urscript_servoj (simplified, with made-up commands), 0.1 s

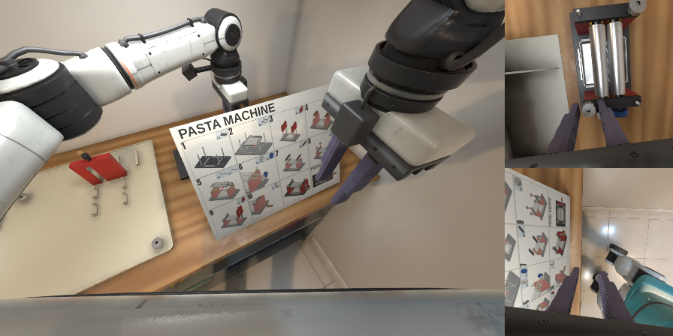R joints 126 42 -98 128 -59 87 155, 300 -140 231, 0 0 -100, -95 -32 0, 37. L joints 91 8 -86 57 88 -94 166, 573 51 117, 0 0 -100, 89 46 0, 34. Torso joints 387. Base. Camera 144 -1 488, 61 -1 -80, -2 -100 0
right: servoj([2.2029, 0.7405, -1.7062, 2.2358, -1.0257, 1.5259, 2.7003])
right: rq_move(182)
left: servoj([1.5810, 0.1362, -1.4958, 0.9907, 1.5344, -1.6372, 2.8979])
left: rq_move(187)
set_torso([0.387])
set_base([0.000, 0.000, 0.0000])

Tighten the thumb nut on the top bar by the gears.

left: rq_move(255)
set_base([0.000, 0.000, 0.0003])
